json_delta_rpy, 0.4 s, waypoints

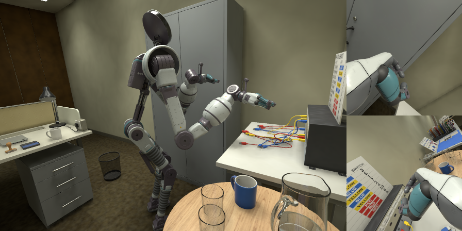R 537 -616 1042, 67 -66 -34, -71 -71 0, 6, tips 25 39 133, 27 77 136, 8 54 93. L 533 -139 1159, 85 -40 -33, -42 -91 0, 7, tips 24 -39 133, 27 -78 135, 9 -54 93. Base. Camera -322 -1248 1251, 37 90 -24, 92 -39 -7

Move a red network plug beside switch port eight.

{"right": {"position": {"x": 0.2, "y": -0.5, "z": -0.4}, "rotation": {"roll": 0.1, "pitch": 0.0, "yaw": 0.2}, "index": {"index_x": -0.2, "index_y": 0.6, "index_z": -0.1}, "middle": {"middle_x": 0.0, "middle_y": 0.0, "middle_z": 0.1}}, "left": {"position": {"x": 0.3, "y": -0.6, "z": -0.3}, "rotation": {"roll": 0.1, "pitch": 0.0, "yaw": 0.1}, "thumb": {"thumb_x": 0.1, "thumb_y": 0.1, "thumb_z": -0.1}, "index": {"index_x": 0.0, "index_y": -0.1, "index_z": 0.0}, "middle": {"middle_x": 0.0, "middle_y": 0.1, "middle_z": 0.0}}, "base": {"forward": -0.3, "left": 0.0, "turn_left": 0.7}}
